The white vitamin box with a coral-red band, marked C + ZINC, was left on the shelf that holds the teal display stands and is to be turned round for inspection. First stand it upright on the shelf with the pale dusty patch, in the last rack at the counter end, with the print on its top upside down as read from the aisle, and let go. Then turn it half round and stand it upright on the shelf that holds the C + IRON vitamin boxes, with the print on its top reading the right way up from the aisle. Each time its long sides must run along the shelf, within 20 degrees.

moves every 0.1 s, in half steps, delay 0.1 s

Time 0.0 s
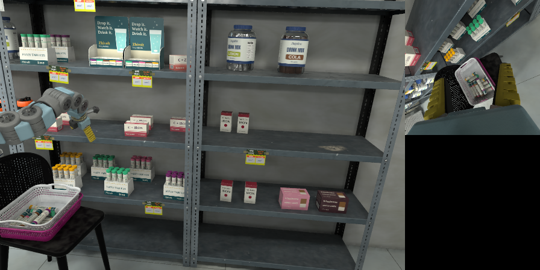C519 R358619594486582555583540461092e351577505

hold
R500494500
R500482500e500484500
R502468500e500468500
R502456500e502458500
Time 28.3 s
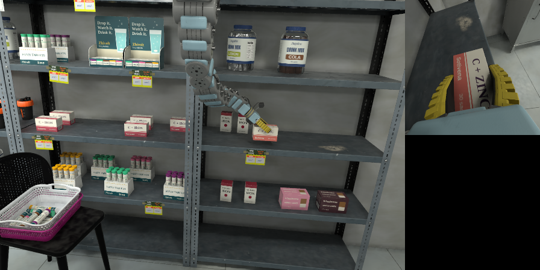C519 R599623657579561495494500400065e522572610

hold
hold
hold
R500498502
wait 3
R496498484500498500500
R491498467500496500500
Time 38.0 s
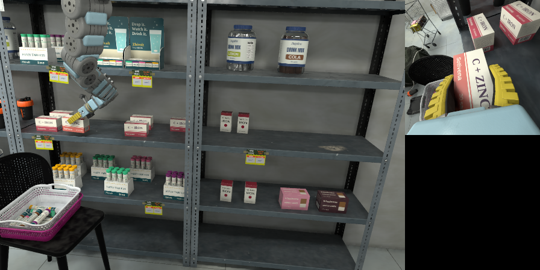C519 R312626677421560511514500599065e379566619

R495508538500498498500e469478545
R495514532500498498500e475478547
R497516528e481480546
R498520520500498498500
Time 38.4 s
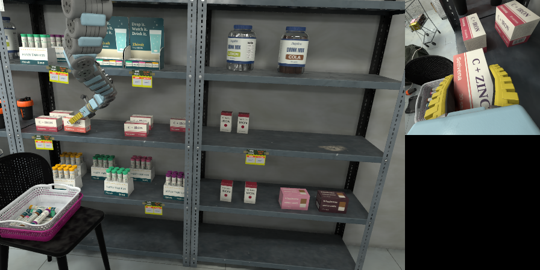C519 R311629684421560510512500599065e373561629

R500520512
R502514508
R500508502
hold
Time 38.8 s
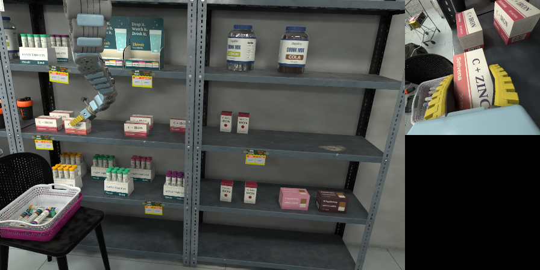C519 R311632686421560509512500599065e373560634

hold
R502500500
hold
hold
hold
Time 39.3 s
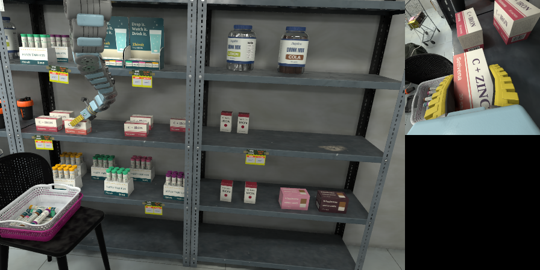C519 R311632686421560509512500599065e373560634

R502500500
hold
hold
R500500500500500500525
hold
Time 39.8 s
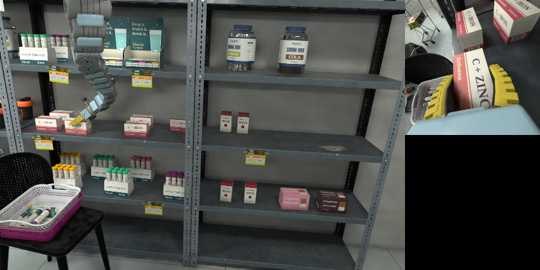C519 R311632686421561509512500599070e373560634

hold
hold
hold
R504490500e506510486
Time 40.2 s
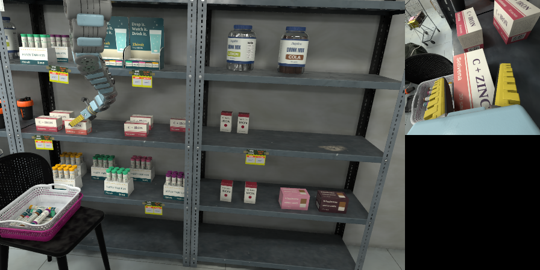C519 R311632686421561509512500599092e373560634

R512474500e521524469
R516462492
R520456485
R517462472
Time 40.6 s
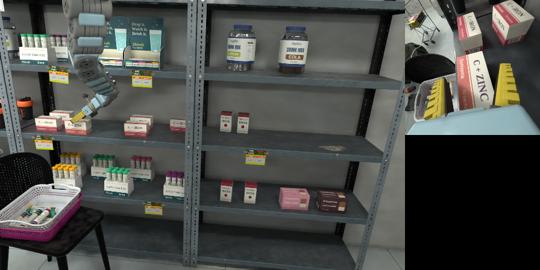C519 R315625684422562509512500599092e380565626

R509476458
R503488444500502504500
R498496438500506504500
R498500436500508502500
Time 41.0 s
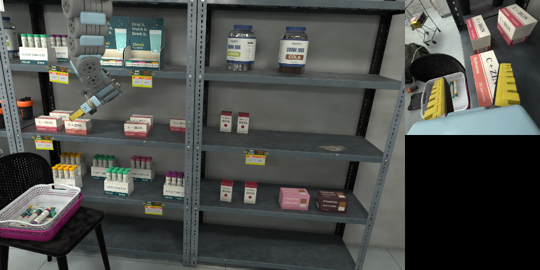C519 R316621674422561512514499599092e391572614

R492500432500510502500
R494500432500514504500
R494502430500518504500
R494502432500518504500
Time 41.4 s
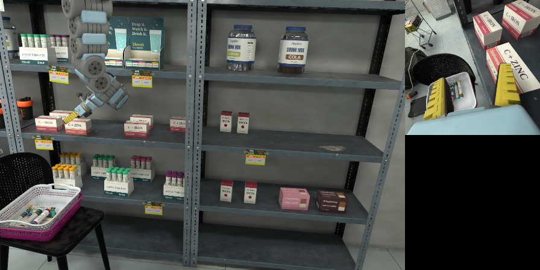C519 R315621660424562519523499597092e398575605

R493502440498516504500e531504455
R493502450498516502500e523500465
R493500460500514502500e519494474
R495500466500508502500e514494482
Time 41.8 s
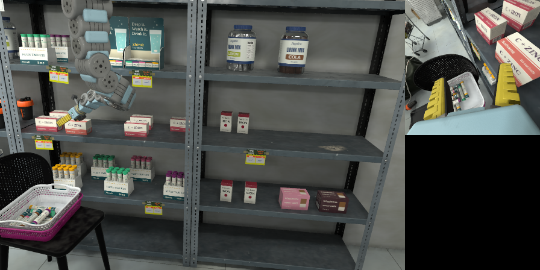C519 R314621647427561530537499593092e406574594

R497498478500506504500e510496488
R498500484500504502500
R498500490
R496498496500500502500
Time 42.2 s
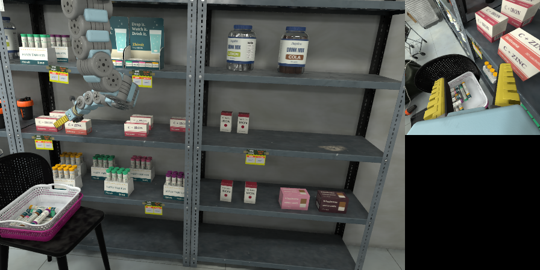C519 R313621643428561532540499591092e408573592

hold
R500500500
hold
hold
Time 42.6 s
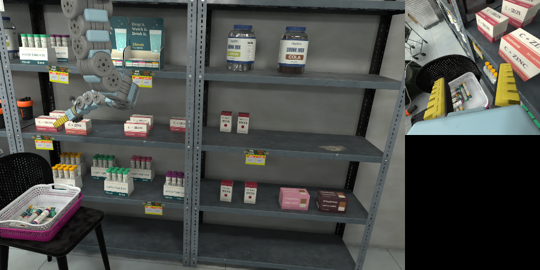C519 R313621643427560533540499592092e408573592

hold
hold
hold
hold
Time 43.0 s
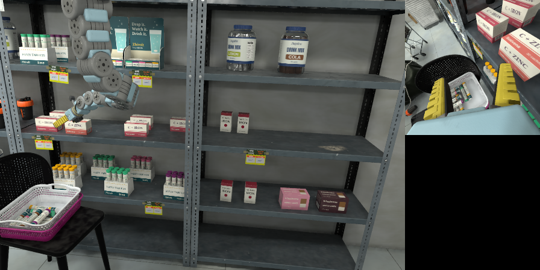C519 R313621643427560532540499592092e408573592

hold
hold
hold
hold
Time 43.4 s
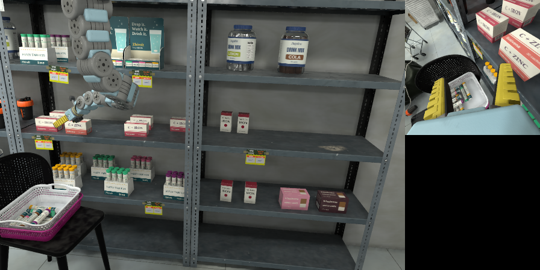C519 R313621643427560532540499592092e408573592

done
